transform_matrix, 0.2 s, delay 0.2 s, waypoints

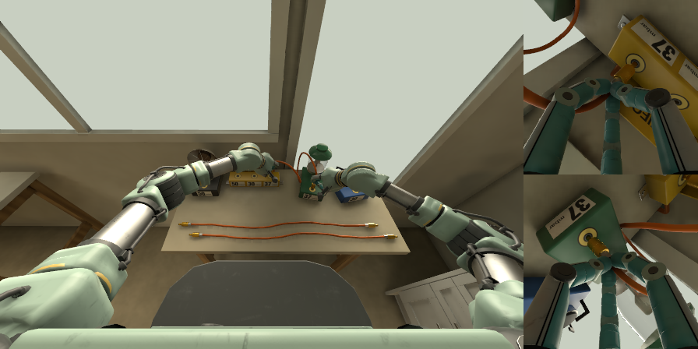R 594 -242 934, 57 28 -77, 74 23 63, 2, tips 0 -8 145, 10 3 148, -9 2 148. L 675 -43 936, 53 -36 -77, -68 35 -64, 2, tips 0 8 146, 10 -3 147, -10 -3 148. Base. Head 0 48. Camera 107 -2 1523, 67 0 -75, 0 -100 0
right matrix: -0.350 0.743 0.571 0.594 0.934 0.227 0.278 -0.242 0.077 0.630 -0.773 0.934; gripper: 0.002; thumb: 0.000 -0.008 0.145; index: 0.010 0.003 0.148; middle: -0.009 0.002 0.148
left matrix: -0.499 -0.684 0.532 0.675 -0.865 0.349 -0.361 -0.043 0.061 -0.640 -0.766 0.936; gripper: 0.002; thumb: 0.000 0.008 0.146; index: 0.010 -0.003 0.147; middle: -0.010 -0.003 0.148
base: 0.000 0.000 0.000
head: 0.000 0.837

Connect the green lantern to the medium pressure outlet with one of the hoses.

right matrix: -0.350 0.751 0.561 0.590 0.933 0.228 0.277 -0.243 0.080 0.620 -0.780 0.923; gripper: 0.000; thumb: 0.000 -0.005 0.143; index: -0.002 -0.001 0.142; middle: 0.002 -0.002 0.142
left matrix: -0.500 -0.683 0.532 0.670 -0.864 0.349 -0.362 -0.040 0.062 -0.641 -0.765 0.925; gripper: 0.000; thumb: 0.000 0.004 0.144; index: -0.001 0.000 0.142; middle: 0.001 0.001 0.143
base: 0.000 0.001 0.000
head: 0.016 0.840
